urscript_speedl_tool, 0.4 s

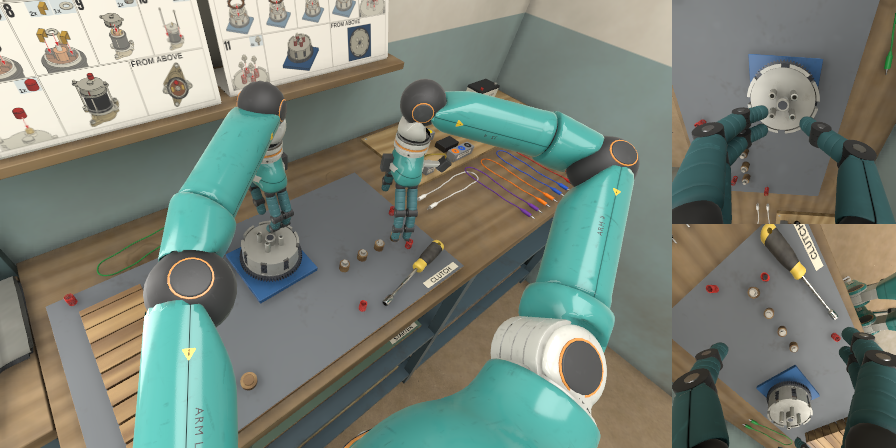R 166 509 533, 1 100 -1, 12 -1 -99, 126, tips 0 -72 145, 12 71 147, -12 71 146. L -86 522 501, 0 100 -2, -63 1 77, 35, tips 0 26 146, 12 -25 147, -12 -26 146. Base. Camera 692, 7 73 68, 100 -9 0

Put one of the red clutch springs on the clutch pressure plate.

speedl(in_tool([0.000, 0.000, 0.000, 0.00, 0.00, 0.00]), a=5) # right
rq_move(0) # right
set_thumb([0.000, 0.000, 0.000]) # right
set_index([0.000, 0.000, 0.000]) # right
set_middle([0.000, 0.000, 0.000]) # right
speedl(in_tool([0.092, 0.037, 0.023, -0.03, 0.01, 0.24]), a=5) # left
rq_move(198) # left
set_thumb([0.000, -0.009, 0.000]) # left
set_index([0.000, 0.007, -0.001]) # left
set_middle([0.000, 0.005, 0.000]) # left
set_base([0.000, 0.000, 0.000])
